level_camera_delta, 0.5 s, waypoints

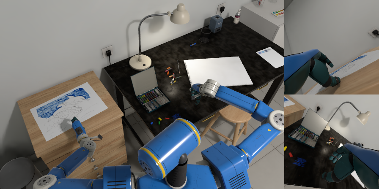R 284 1070 895, 0 100 0, -17 0 98, 47, tips 15 16 125, 21 77 125, 4 78 125. L -417 1216 839, -36 59 72, 45 79 -42, 24, tips 15 -20 124, 15 -73 125, 6 -44 74. Base. Camera 1252, -1 75 66, 100 2 0

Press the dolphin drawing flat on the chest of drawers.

R500500500500500500501t500500499i500500500m500500500 L531452451483504505499t501500500i500500500m500500500 B500500500
